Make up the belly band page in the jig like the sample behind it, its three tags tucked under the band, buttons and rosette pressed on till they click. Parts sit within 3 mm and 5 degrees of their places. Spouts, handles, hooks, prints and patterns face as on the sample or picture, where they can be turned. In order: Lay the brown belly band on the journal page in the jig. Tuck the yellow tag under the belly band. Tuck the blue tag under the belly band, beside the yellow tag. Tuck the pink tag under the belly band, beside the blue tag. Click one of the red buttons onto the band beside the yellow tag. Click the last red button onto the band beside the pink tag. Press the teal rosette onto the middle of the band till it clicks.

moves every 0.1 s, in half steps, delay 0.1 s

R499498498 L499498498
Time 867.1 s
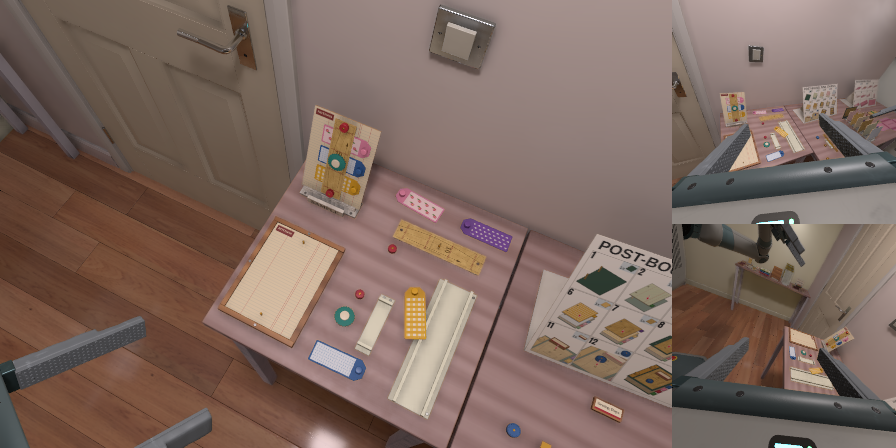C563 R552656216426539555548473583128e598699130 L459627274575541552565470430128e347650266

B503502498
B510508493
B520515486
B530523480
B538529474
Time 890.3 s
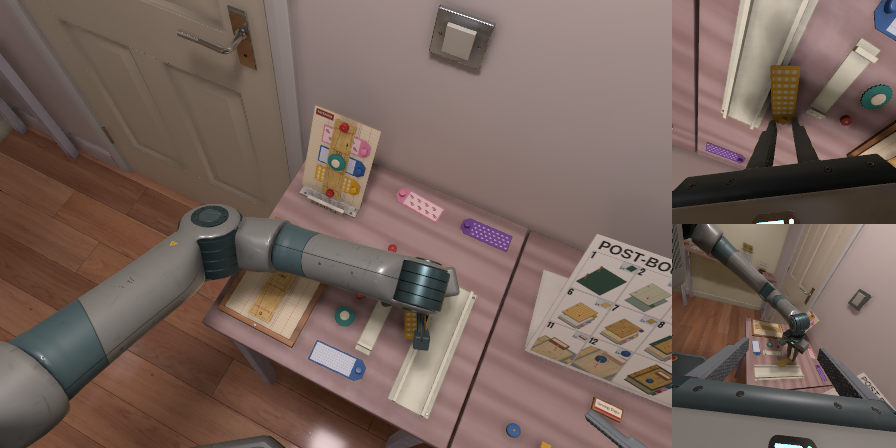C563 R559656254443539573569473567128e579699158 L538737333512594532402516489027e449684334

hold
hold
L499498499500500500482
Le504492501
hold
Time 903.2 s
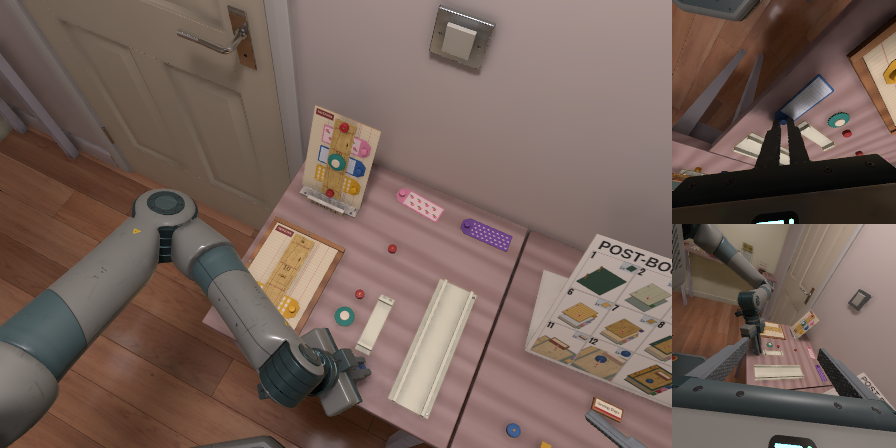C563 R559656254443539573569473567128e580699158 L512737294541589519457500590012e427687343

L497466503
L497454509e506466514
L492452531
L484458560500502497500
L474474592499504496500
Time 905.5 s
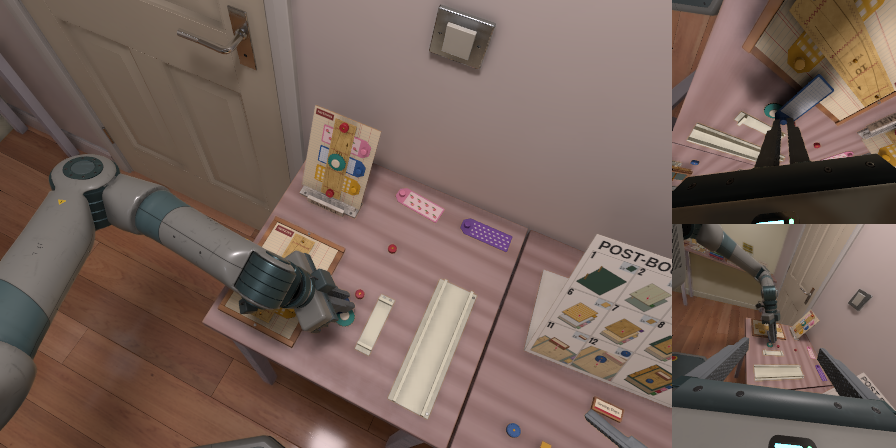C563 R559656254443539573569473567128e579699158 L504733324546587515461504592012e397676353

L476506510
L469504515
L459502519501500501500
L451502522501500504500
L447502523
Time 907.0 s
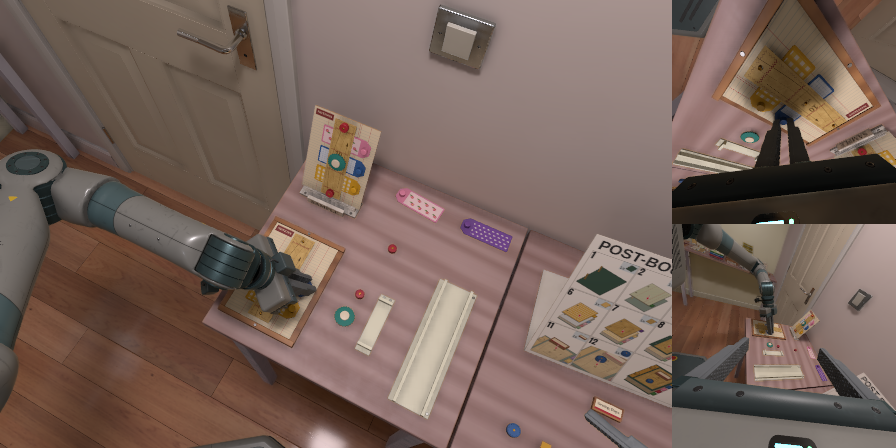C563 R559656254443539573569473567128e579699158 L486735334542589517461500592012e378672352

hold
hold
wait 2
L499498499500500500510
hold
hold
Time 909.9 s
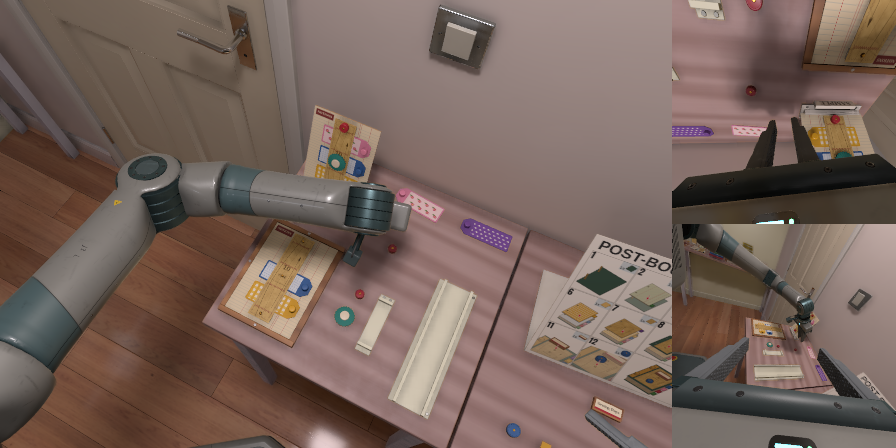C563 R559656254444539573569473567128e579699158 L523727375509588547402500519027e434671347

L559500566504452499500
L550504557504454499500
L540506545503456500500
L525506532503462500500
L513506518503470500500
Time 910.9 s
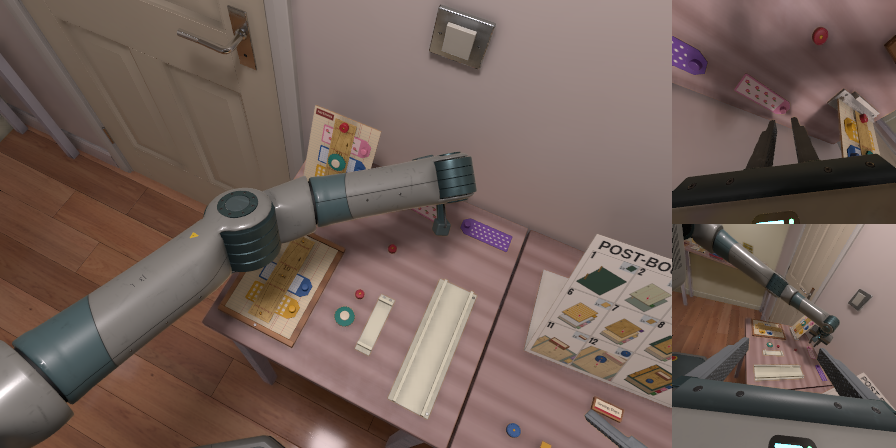C563 R559656254443539573569473567128e579699158 L536729389486586548404500473027e464666330

L499498499
L499498499
hold
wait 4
L494496500
hold
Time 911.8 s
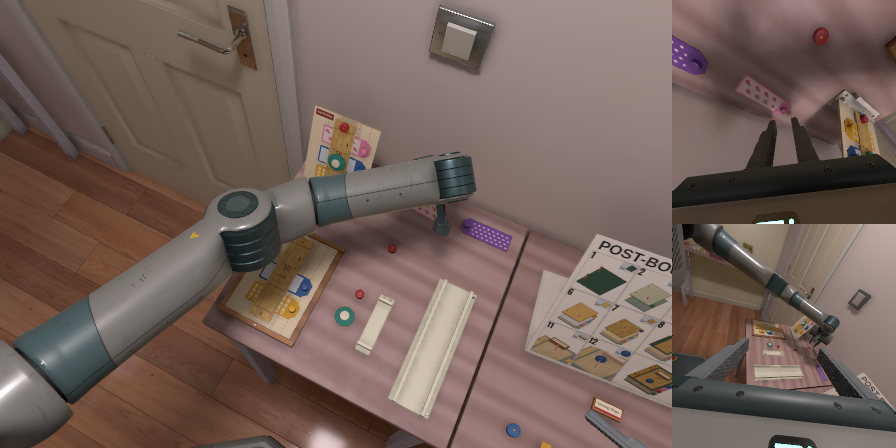C563 R559656254443539573569473567128e579699158 L536729389486587548404500473027e464665330

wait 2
L497498497
hold
L496502499
L494506500
L494516503
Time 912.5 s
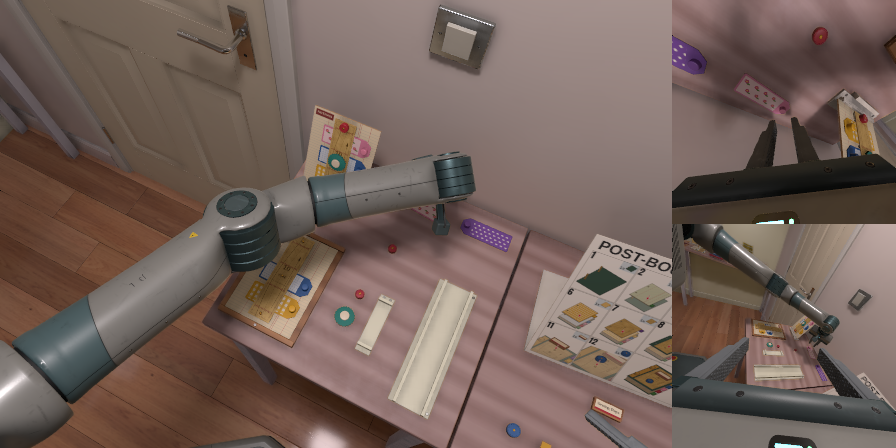C563 R559656254443539573569473567128e579699158 L536730389486587548404500473027e464666331

L493526504
L494532503
L494532503
L496524501
L496514501
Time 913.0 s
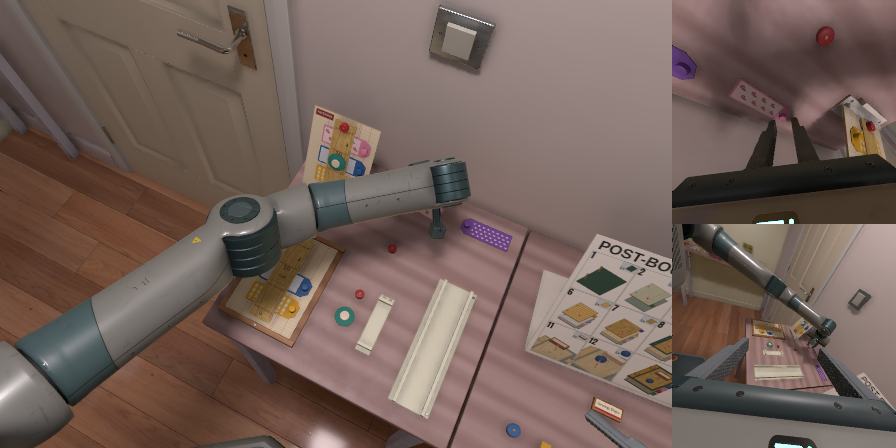C563 R559656254443539573569473567128e579699158 L535736390486587548404500472027e465669329

L496506499
L496502499
hold
hold
L497498497500500500482
hold
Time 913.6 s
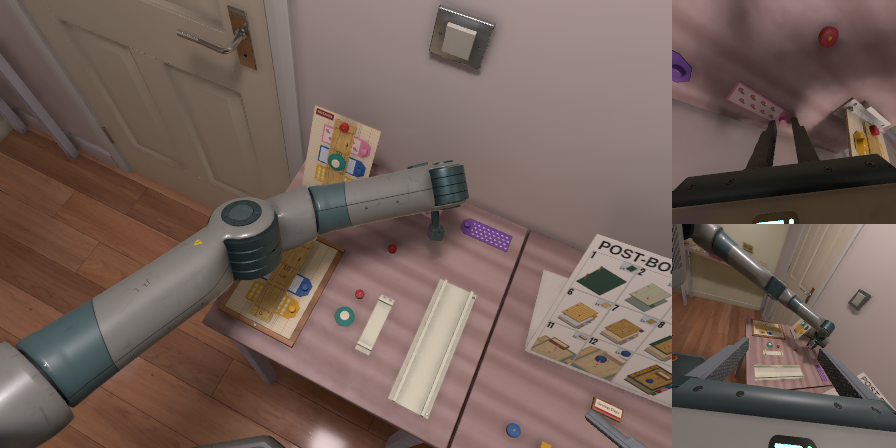C563 R559656254443539573569473567128e579699158 L535737390486587548404500473027e465669329

hold
hold
hold
L497498500500500500496
hold
hold
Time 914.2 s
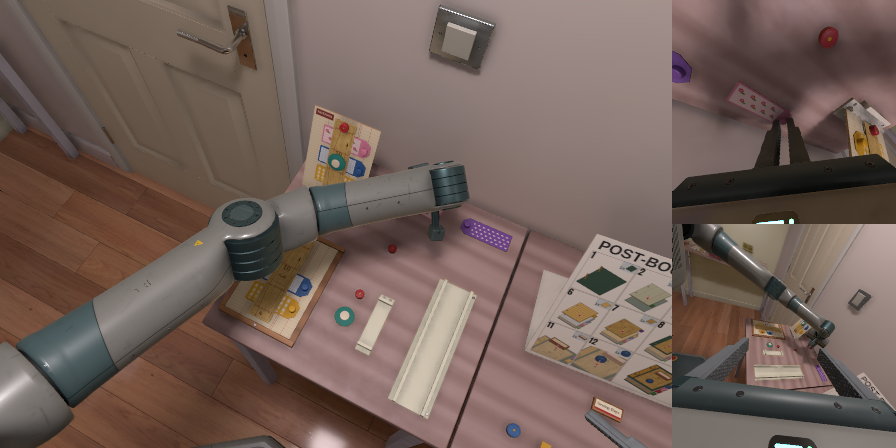C563 R559656254443539573569473567128e579699158 L535737390486586548404499472013e465669328

hold
L496496499e504492499
L496492499
L496488499
L497482497500502497500
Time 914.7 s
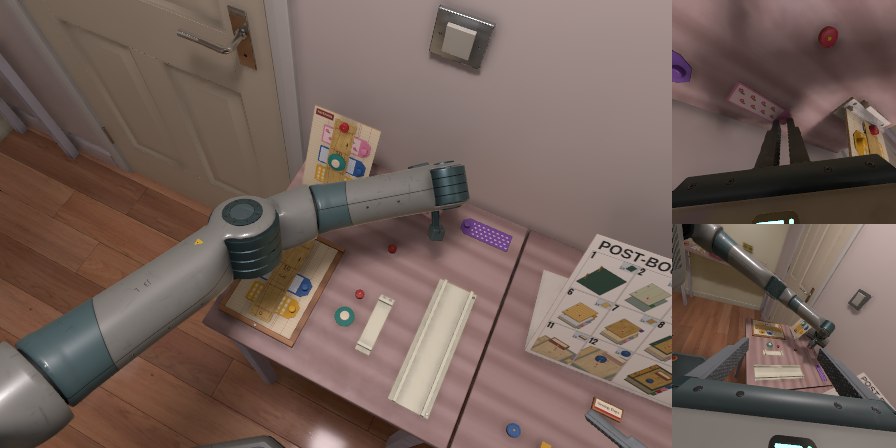C563 R559656254443539573569473567128e579699158 L535737390486586548404500473013e465668329

L496480493500512500500
L493478490500524500500
L490478485500536500500
L487478479500542500500
L485476472500546500500
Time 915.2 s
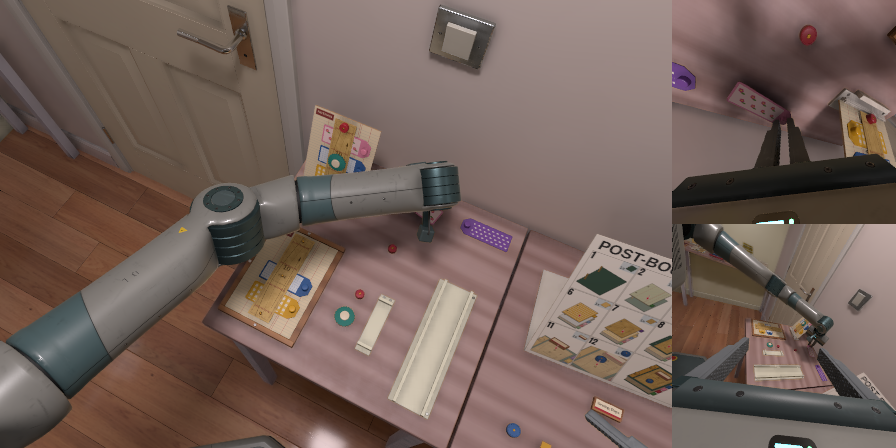C563 R559656254443538573569473567128e579699158 L535732388495586551400500491013e454669337

L485478469500546500500
L485478466500548500500e433496541
L485482466499548501500
L485482466499548501500
L484488468500546500500
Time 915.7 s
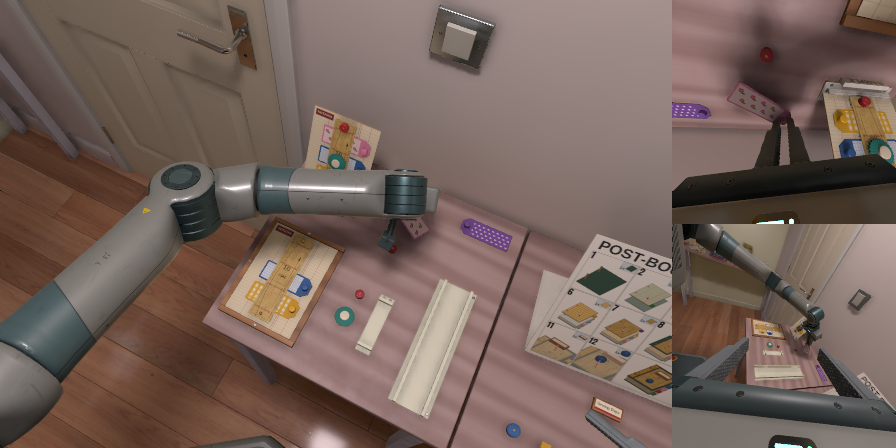C563 R559656254443538573569473567128e579699158 L532728381513586549404499526013e438669346

L485492469500546500500
L484496468500548500500
L485496466500548500500
L484498465500548500500
L485498466500546500500e448494516
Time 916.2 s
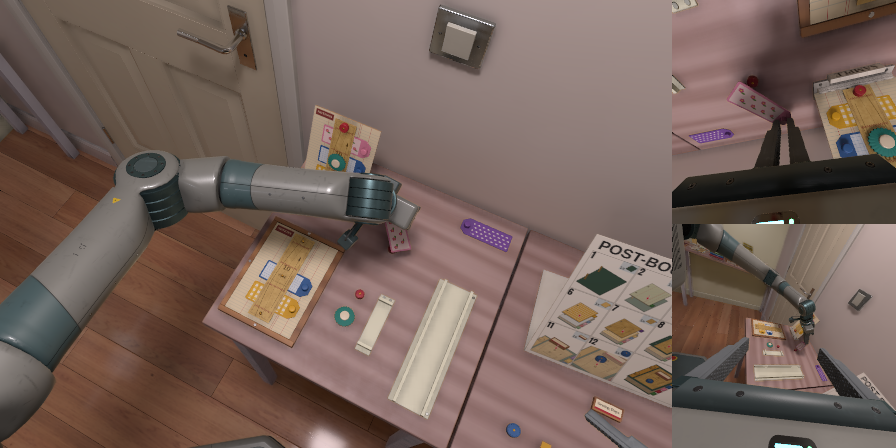C563 R559656254443538573569473567128e579699158 L529727374529586542419499558013e424670351

L485498466500546500500
L485498466500548500500
L484498465500548500500
L484498465500548500500
L484498465501548499500
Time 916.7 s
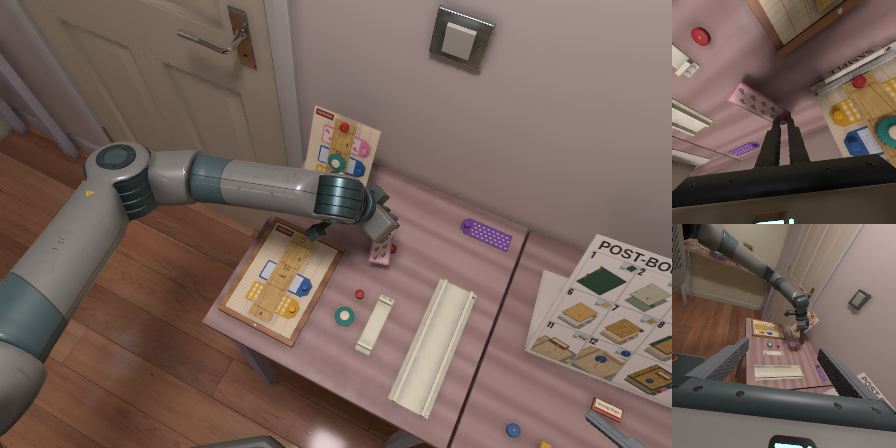C563 R559656254443538573569473567128e579699158 L526727367542586530444498583013e413669354

L484498465501548499500
L484498465499548499500
L484498465499546499500
L482498463500546500500e469486506
L481498465501548499500
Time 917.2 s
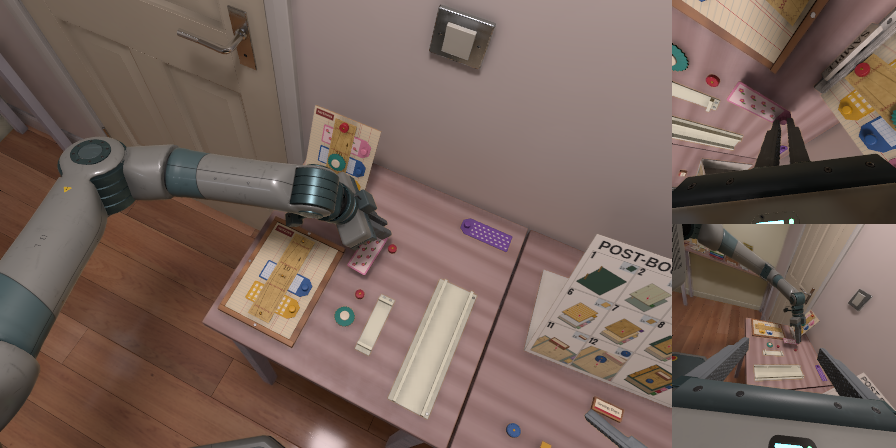C563 R559656254443539573569473567128e579699158 L523727359550585514477498597013e404667355

L481496465501548499500
L481498465500548500500
L482498463500548500500
L482498463500548500500
L481498465499548499500
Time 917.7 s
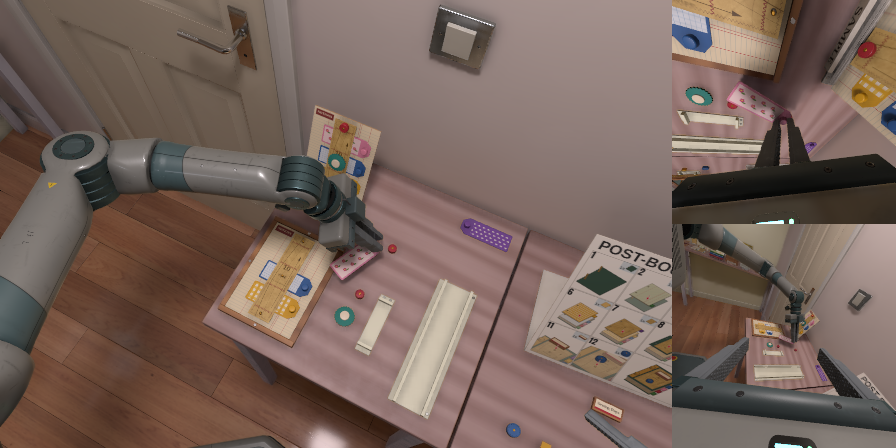C563 R559656254443539573569473567128e579699158 L520727351552585495513497599013e399665356

L481498465499548499500
L481498465499548499500
L480500464501548499500
L480500464501546499500
L480502464500548500500
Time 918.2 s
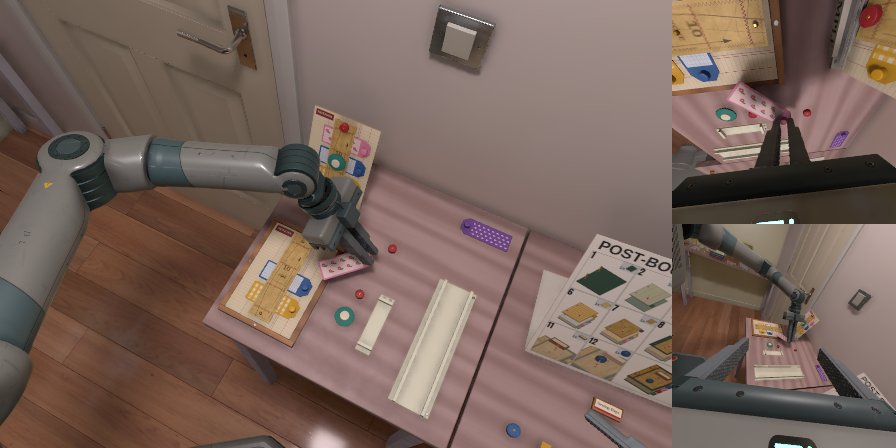C563 R559656254443539573569473567128e579699158 L516727344548585477547497588013e398666356

L481502465499548499500
L481504465499548499500e521504498
L480504466500548500500e521502498
L481502468501546499500e527502498
L480504469500548500500e531504497
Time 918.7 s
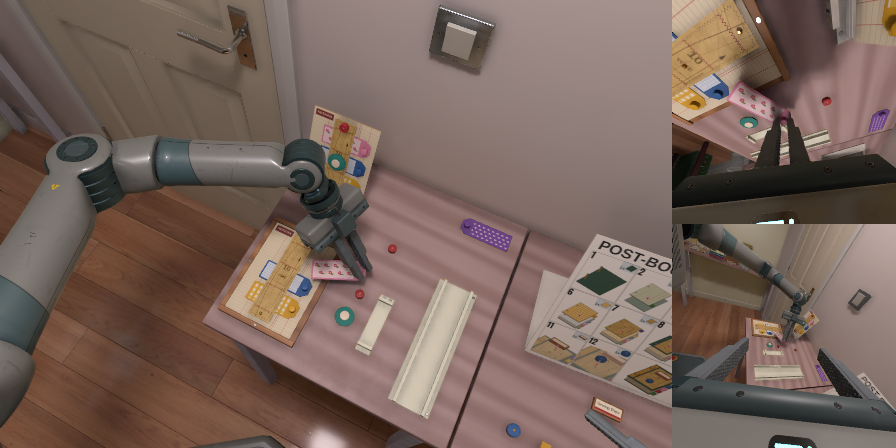C563 R559656254443539573569473567128e579699158 L512728337537585462575497566013e402667355

L484504473499546499500
L486504480499544499500
L490502487500534500500
L491502492501526499500
hold
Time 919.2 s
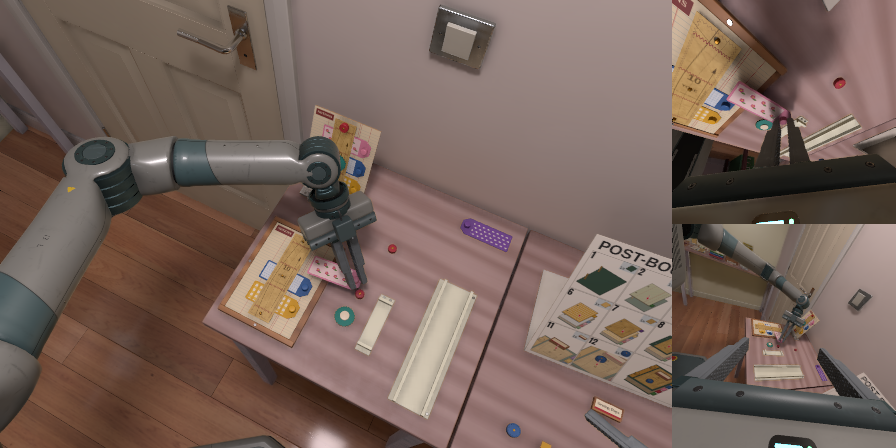C563 R559656254443539573569473567128e579699158 L510729333525584452591497542013e408668355

hold
L499498499500502500500
hold
hold
hold
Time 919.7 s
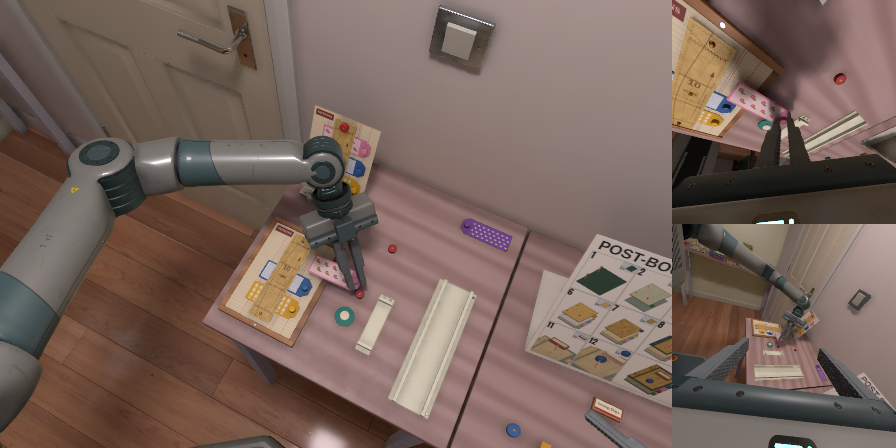C563 R559656254443539573569473567128e579699158 L510730332523584451592497539013e409668354

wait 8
L497500500
hold
hold
L500498500
hold
hold
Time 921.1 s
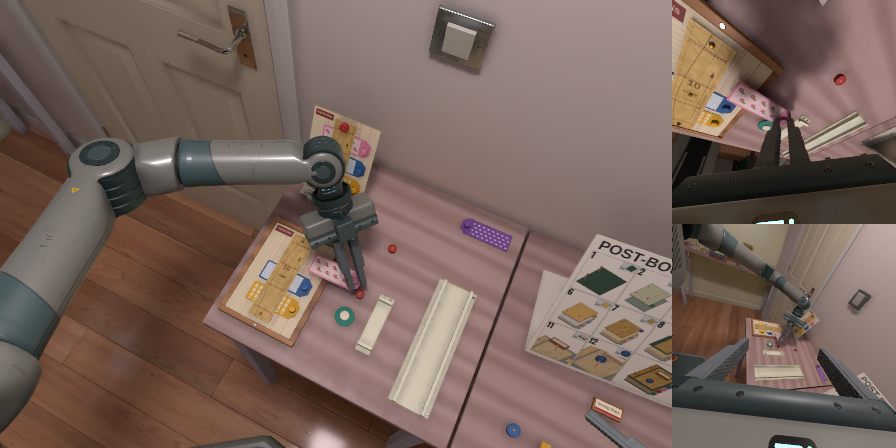C563 R559656254443539573569473567128e579699158 L510730333523584451592497539013e410668354

L497502500
L496508499500502500500
L493516502
L492518503
L487516504
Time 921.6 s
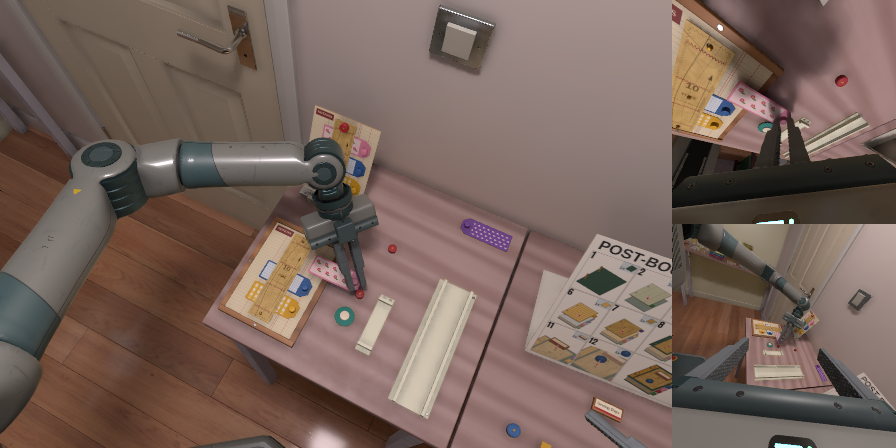C563 R559656254443539573569473567128e579699158 L509732333523584451593497538013e410669354

L482510507
L475506512
L468502513501500501500
L459502519
L451502522501500504500e468492505
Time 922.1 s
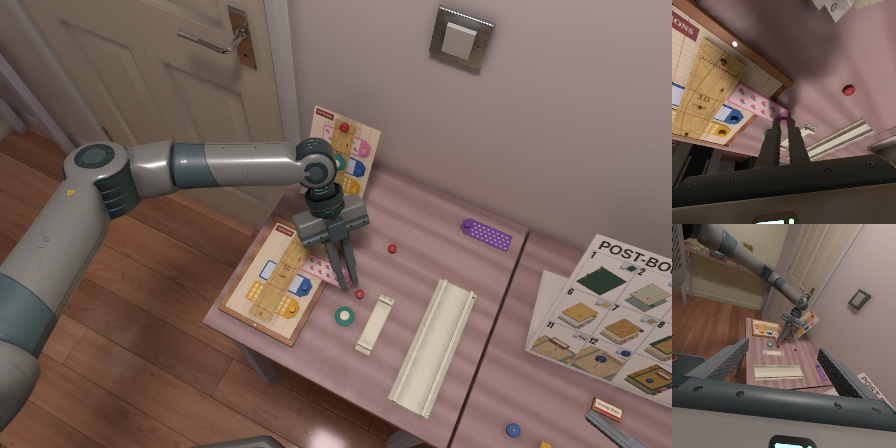C563 R559656254443539573569473567128e579699158 L505734335523585452592497538013e406670354

L447502526501500504500e465490505
L445502525501500504500e465488505
L449502523501500504500
L456502519
L469500515
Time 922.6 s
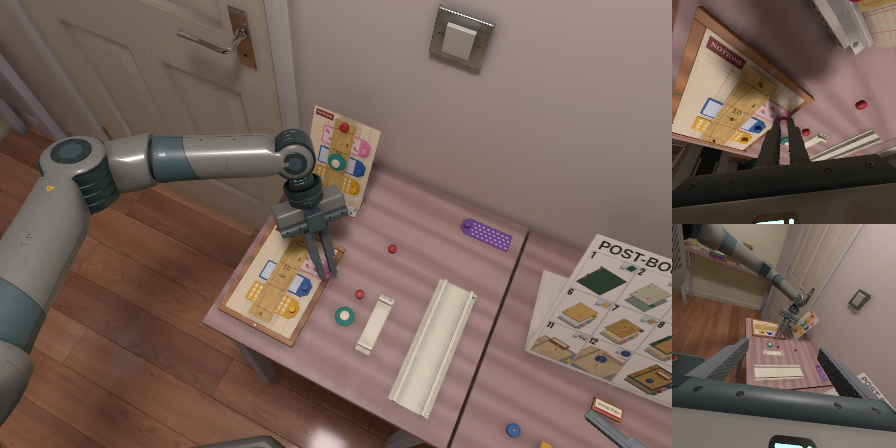C563 R559656254443539573569473567128e579699158 L494735341520586453592499538013e397668355

L479500510501500501500
L486498506
hold
hold
hold
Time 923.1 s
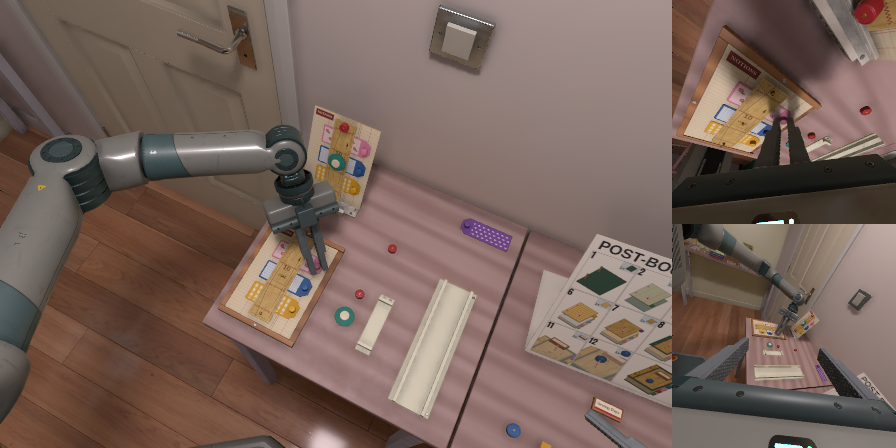C563 R559656254443539573569473567128e579699158 L491735342520586453592500538013e395667355

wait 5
L499500499500500500510
hold
hold
hold
L497494500
L497488500
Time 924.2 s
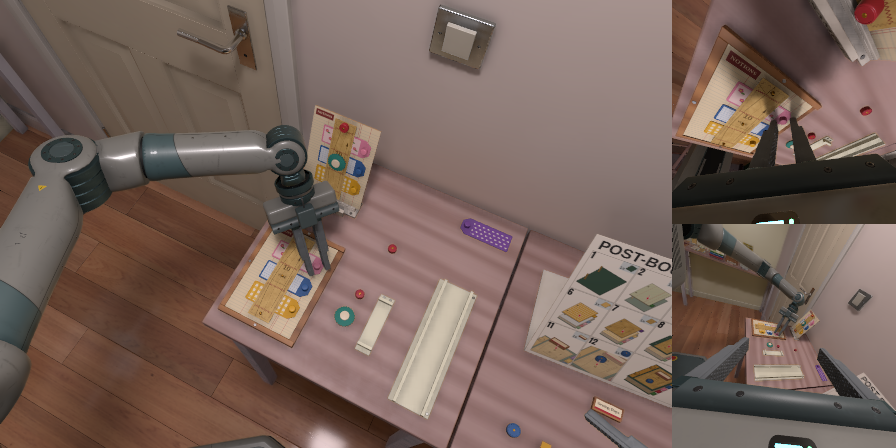C563 R559656254443539573569473567128e579699158 L491735342519586453592500538023e395667355

L499476499
L500466497500498500500
L506460494500492500510
L514462491501484501500
L525470483501474501500
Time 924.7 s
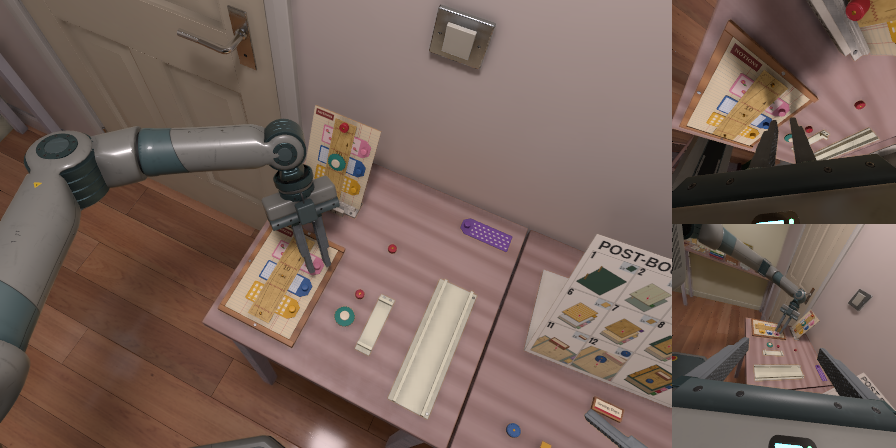C563 R559656254443539573569473567128e579699158 L492729342521586454591500542033e394665356

L538482475501466501500
L550492468503462500500
L559496462504460501500e524496501
L563500461503458503500e530494501
L562500462503458503500
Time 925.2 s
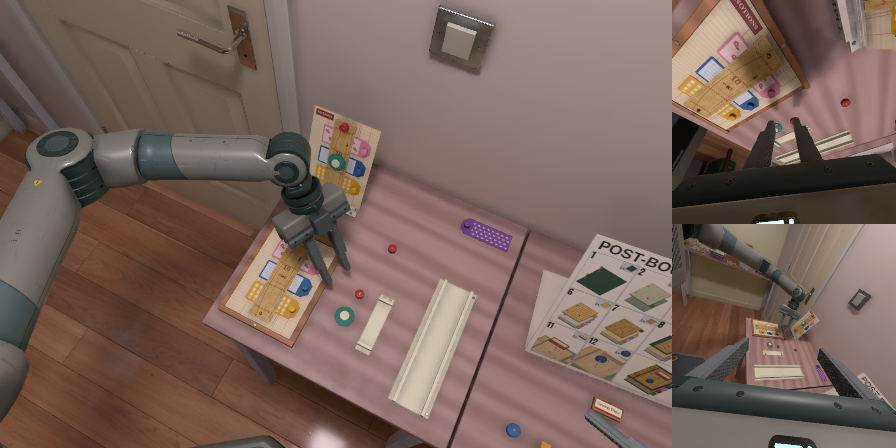C563 R559656254443539573569473567128e579699158 L503727335531588464576500565033e397663356

L553504468501460501500
L542508474501462501500
L529510481501466501500
L517510488501472501500
L506508494501480501500
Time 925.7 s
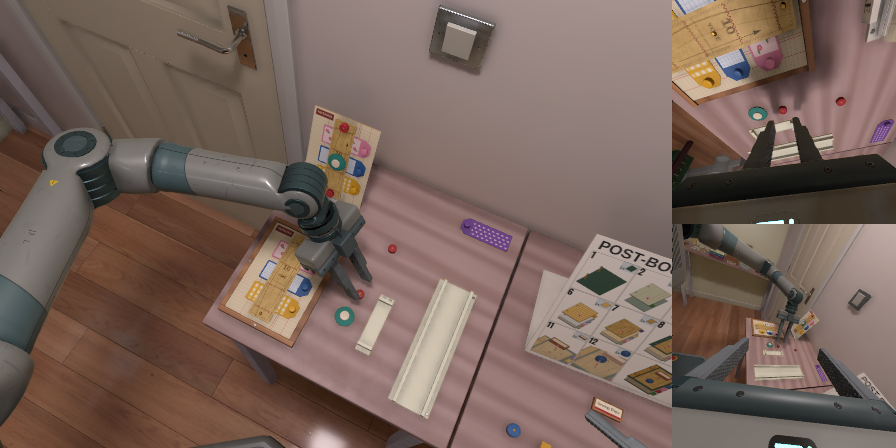C563 R559656254443539573569473567128e579699158 L512729330538589474555500583033e402664356

L501506499
hold
hold
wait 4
L499504499
L500510497
